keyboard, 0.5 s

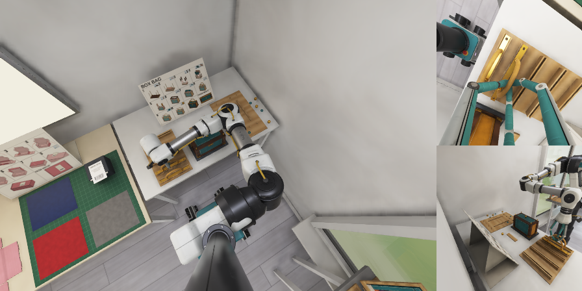R -294 1052 299, 0 100 0, -50 0 87, 0, tips 0 -5 199, 4 2 200, -5 2 199. Base. Camera 1132, 0 93 36, 100 0 0

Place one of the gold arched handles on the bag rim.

> d32 r93 w32 z8
